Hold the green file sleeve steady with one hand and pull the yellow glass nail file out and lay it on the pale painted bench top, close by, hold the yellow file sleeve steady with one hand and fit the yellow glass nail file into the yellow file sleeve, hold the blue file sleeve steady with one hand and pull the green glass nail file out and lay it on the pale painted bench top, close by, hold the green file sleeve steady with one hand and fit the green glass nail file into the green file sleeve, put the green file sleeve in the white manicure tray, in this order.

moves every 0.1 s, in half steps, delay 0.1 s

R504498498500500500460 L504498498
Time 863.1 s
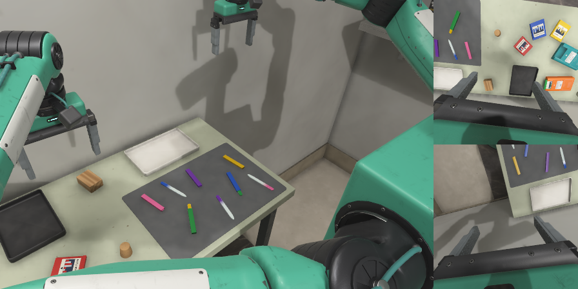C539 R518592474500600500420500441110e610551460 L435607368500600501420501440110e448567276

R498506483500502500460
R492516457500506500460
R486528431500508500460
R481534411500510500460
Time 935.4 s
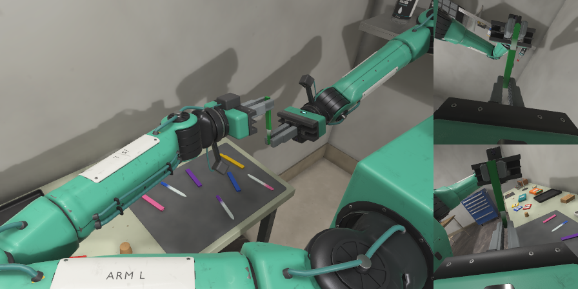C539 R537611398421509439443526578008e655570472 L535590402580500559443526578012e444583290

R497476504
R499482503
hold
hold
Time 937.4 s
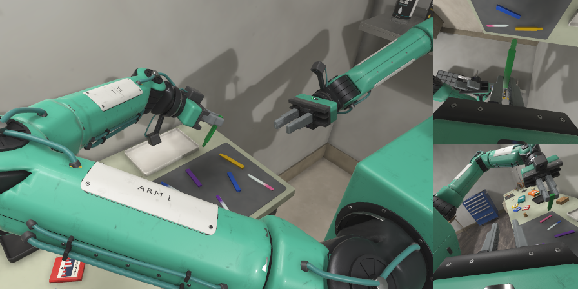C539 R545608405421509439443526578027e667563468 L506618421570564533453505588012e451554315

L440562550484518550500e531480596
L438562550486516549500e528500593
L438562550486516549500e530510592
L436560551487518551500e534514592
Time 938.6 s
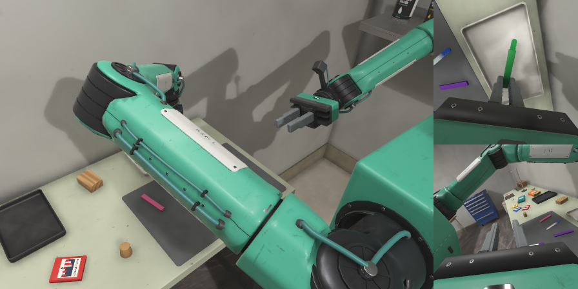C539 R545608405421509439443526578027e668563468 L474658446501600499480501598012e467566360

hold
hold
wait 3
L500498496
R498498496
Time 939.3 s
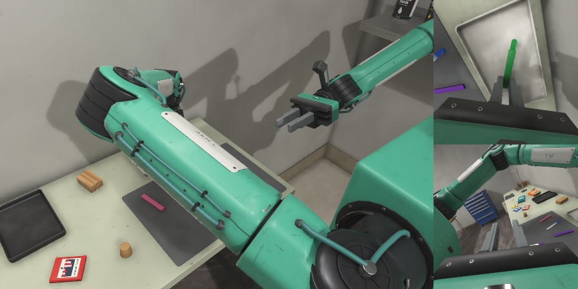C539 R546608405421509439443526578027e668563468 L474661446501600500480501598012e467568361

hold
hold
hold
L499500498
L499504498
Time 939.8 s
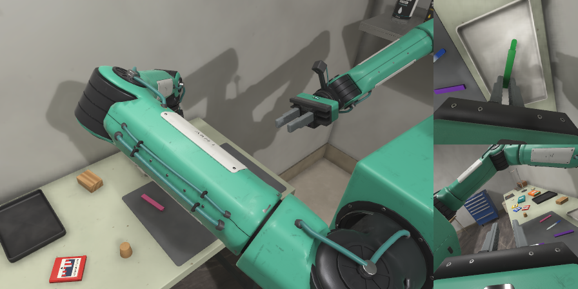C539 R545607405421509439443526578027e667563468 L474661446501600500480500598012e467568360

L501508497
L501510497
L501510497
L501508497
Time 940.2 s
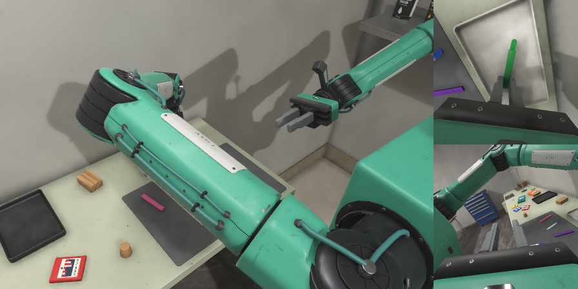C539 R545607405421509439443526578027e667563468 L474663446501600500480501598012e467569361

L501508497
L501510497
L501510497e496522500
L501510497e493528499
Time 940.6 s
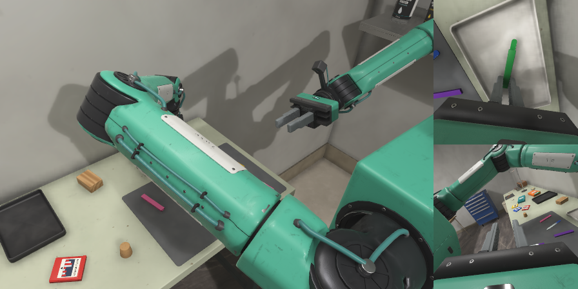C539 R545607405421509439443526578027e667563468 L474665446501600500480501598012e467571361

R500500496 L499508498e496524500
R499498498 L501498497e504500505
hold
L499498498
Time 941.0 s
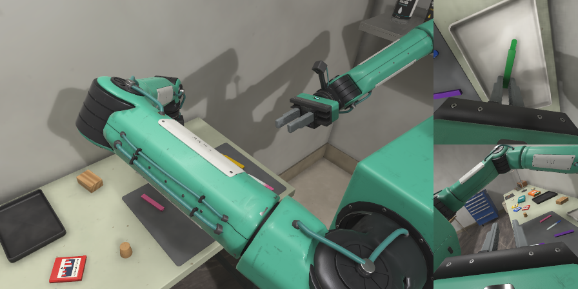C539 R545607405421509439443526578027e667563468 L474666446501600500481500598012e466573361

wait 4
R501500497 L501496497
hold
hold
hold
L499498498502500499528
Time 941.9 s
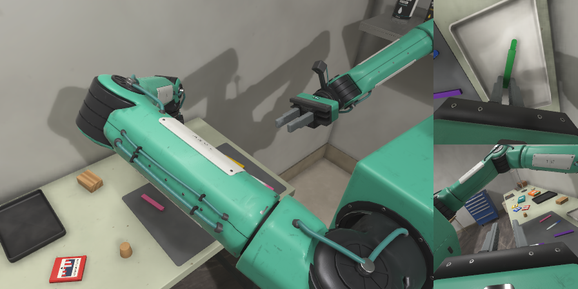C539 R545607405421509439443526578027e667563468 L474665446501600500480501598012e466572361

hold
hold
hold
L501480497
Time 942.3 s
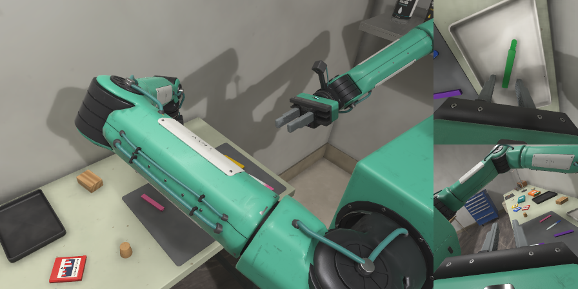C539 R545607405421509439443526578027e667563468 L474665446502600500480500598040e466572360

L503452496
L512422488
L528402471
L537398462
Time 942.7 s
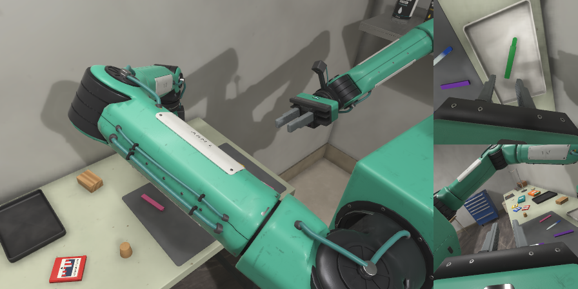C539 R545608405421509439443526578027e667563468 L477651443502600501480500598040e465563356

L539408461
L534424465
L527442473
L516466483
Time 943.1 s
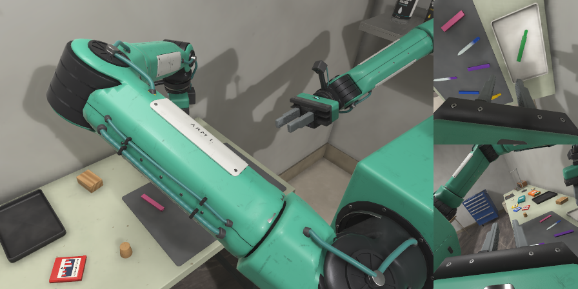C539 R545607405421509439443526578027e667563468 L483636437501600501480499598040e464554350

L507484492
hold
hold
hold
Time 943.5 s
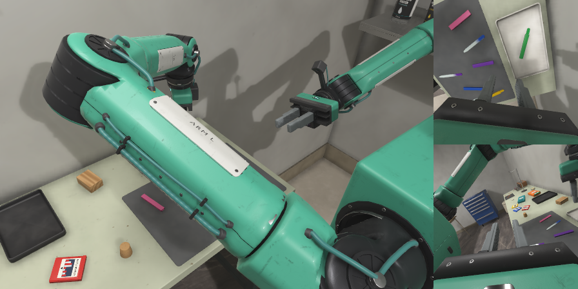C539 R545607405421509439443526578027e667563468 L485633436501600500480500598040e464551348

hold
L501498497
hold
hold
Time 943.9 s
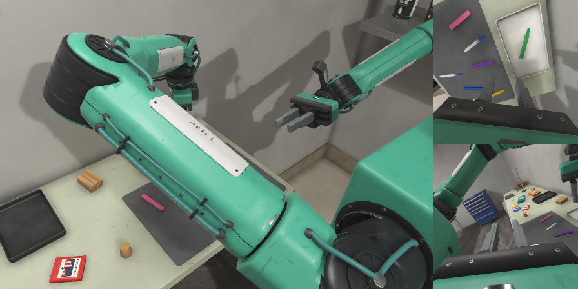C539 R545607405421509439443526578027e667563468 L485633436502600500480500598040e464551348

hold
hold
hold
hold
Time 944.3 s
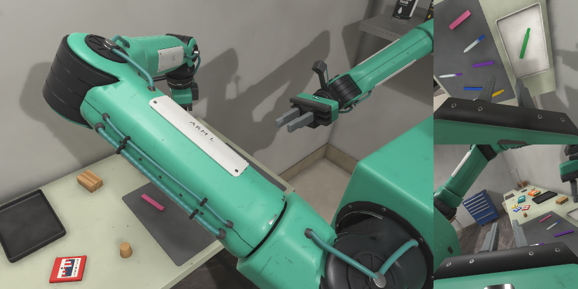C539 R545607405421509439443526578027e667563468 L485633436502600500480500598040e464551348

done
